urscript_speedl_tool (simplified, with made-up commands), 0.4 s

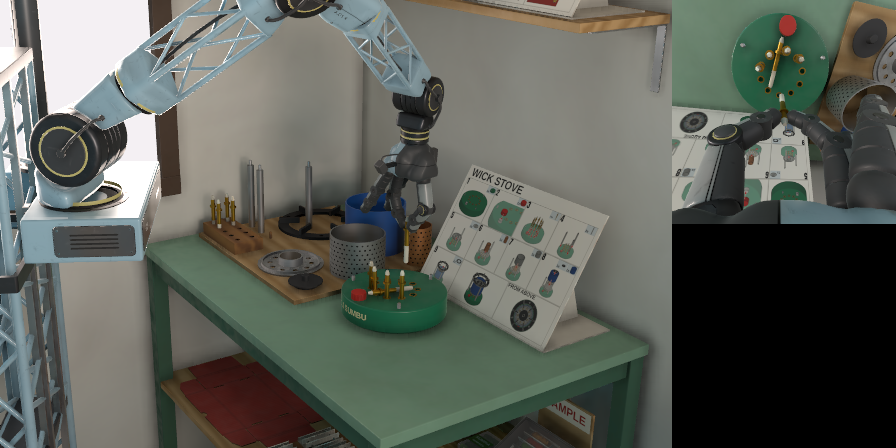R 157 710 1966, -4 100 4, -61 -6 79, 5, tips 0 -15 175, 30 106 171, 0 13 177, -30 97 176. Base. Camera 1717, 0 34 94, 100 -1 0

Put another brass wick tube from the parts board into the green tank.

speedl(in_tool([-0.017, -0.072, 0.098, 0.00, -0.01, 0.10]), a=5)
rq_move(255)
set_thumb([0.000, 0.000, 0.000])
set_index([0.000, 0.000, 0.000])
set_middle([0.000, 0.000, 0.000])
set_ring([0.000, 0.000, 0.000])
set_base([0.000, 0.000, 0.000])
